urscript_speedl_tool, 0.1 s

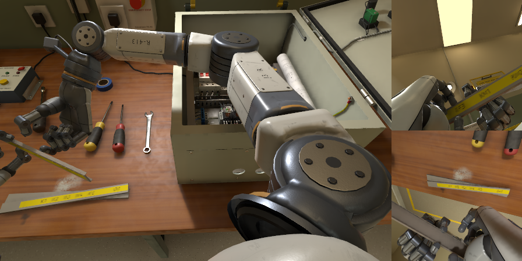R -298 318 215, -49 1 -87, 1 100 0, 24, tips 16 20 106, 17 73 108, 6 44 74, -10 41 63, -21 39 59. L -324 317 229, 50 0 87, 1 100 -1, 10, tips 17 -29 107, 18 -63 108, 6 -45 63, -10 -43 56, -22 -42 51. Camera 1281, 0 79 62, 100 0 0

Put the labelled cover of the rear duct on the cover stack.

speedl(in_tool([-0.001, -0.028, -0.153, 0.00, 0.00, 0.00]), a=5) # right
rq_move(188) # right
set_thumb([0.000, 0.000, 0.000]) # right
set_index([0.000, 0.000, 0.000]) # right
set_middle([0.000, 0.000, 0.000]) # right
set_ring([0.000, 0.001, 0.011]) # right
set_little([0.000, 0.000, 0.000]) # right
speedl(in_tool([0.000, 0.000, 0.000, 0.00, 0.00, 0.00]), a=5) # left
rq_move(255) # left
set_thumb([0.000, 0.000, 0.000]) # left
set_index([0.000, 0.000, 0.000]) # left
set_middle([0.000, 0.000, 0.000]) # left
set_ring([0.000, 0.000, 0.000]) # left
set_little([0.000, 0.000, 0.000]) # left
